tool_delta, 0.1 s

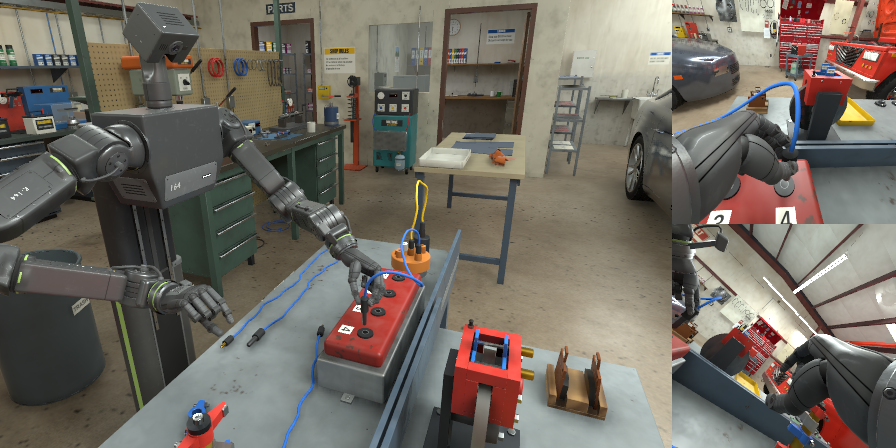R -213 431 652, 69 62 -37, 54 -79 -29, 21, tips 13 16 104, 13 63 106, 5 36 63, -8 34 56, -18 32 50. L 52 451 762, -9 73 -68, -99 0 13, 11, tips 13 -27 104, 20 -50 106, 5 -51 105, -9 -36 47, -18 -35 43. Base. Camera 647, -1 35 94, 100 2 0

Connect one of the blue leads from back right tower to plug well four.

R500500500500500500501t500501500i500500500m500500500r500500499l500500500 L496499504500500500489t501488496i498508497m500504498r500500500l500500500 B500500500
